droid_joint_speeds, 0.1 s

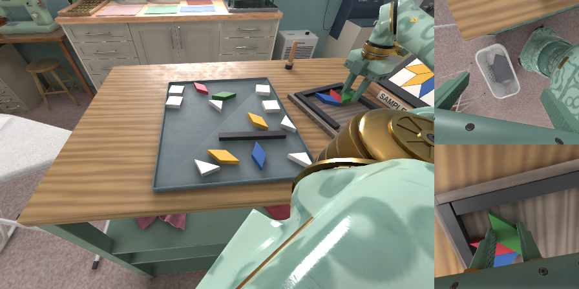R joints 106 119 -86 77 -138 123 35, 146 -742 975, -1 0 -100, -87 49 1, 32. L joints 136 27 -90 107 164 -116 -134, 385 76 1161, 1 -1 -100, -97 -26 0, 110. Torso joints 276. Base. Head -50 48. Camera 142 -61 1309, 43 -51 -74, -77 -64 0

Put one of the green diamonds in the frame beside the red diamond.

[0.06, 0.00, -0.08, 0.00, 0.01, -0.06, 0.04, 0.80, 0.00, 0.00, 0.00, -0.01, 0.01, -0.01, 0.00, 0.00, -0.002, 0.000, 0.000, 0.00, 0.00, 0.00]
